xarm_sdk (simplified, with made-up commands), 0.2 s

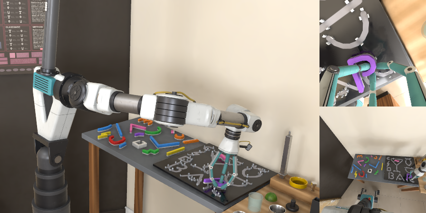R 419 -590 35, -13 6 -99, -89 -44 9, 15, tips 0 -13 200, 13 8 200, -12 7 199. Base. Camera -766 -1399 833, 67 66 -32, 71 -70 5
arm.set_servo_cartesian([418.8, -590.4, 34.7, 174.7, 6.6, -64.1])
arm.set_gripper_position(74)
arm.move_thumb(0.0, -13.1, 199.6)
arm.move_index(12.7, 7.7, 199.7)
arm.move_middle(-12.2, 7.3, 199.4)
base.move(0.0, 0.0, 0.0)

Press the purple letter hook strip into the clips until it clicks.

arm.set_servo_cartesian([418.7, -590.3, 34.6, 174.7, 6.6, -64.1])
arm.set_gripper_position(64)
arm.move_thumb(0.0, -12.9, 199.4)
arm.move_index(12.2, 6.8, 199.7)
arm.move_middle(-10.4, 5.8, 199.4)
base.move(0.0, -0.1, 0.0)
